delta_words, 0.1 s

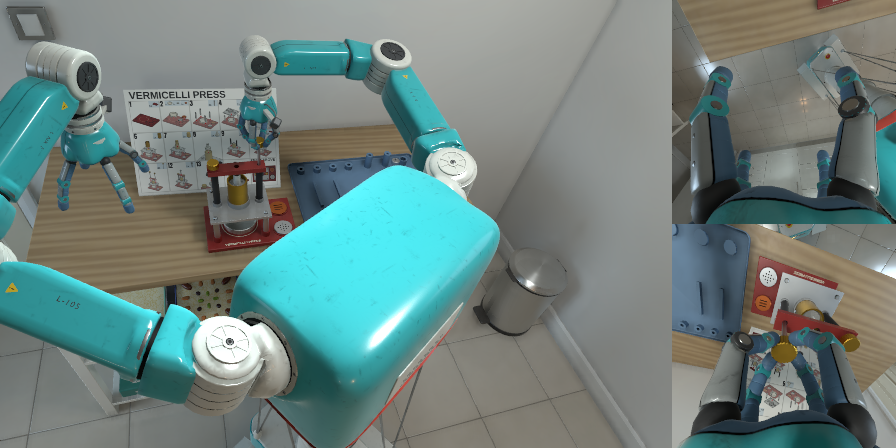R -110 671 874, 0 100 -1, -97 1 22, 22, tips 0 -16 123, 16 0 123, 0 19 123, -19 0 123. L -338 564 571, 0 100 0, 67 0 74, 126, tips 0 73 123, 73 0 123, 0 -73 123, -73 0 123. Base. Camera 973, 9 73 68, 99 -12 0

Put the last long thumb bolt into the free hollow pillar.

R down 33 ccw 7 tipleft 1 close 15t500511495i485500492m500483492r515500493 L right 0 tipaway 0 B500500500
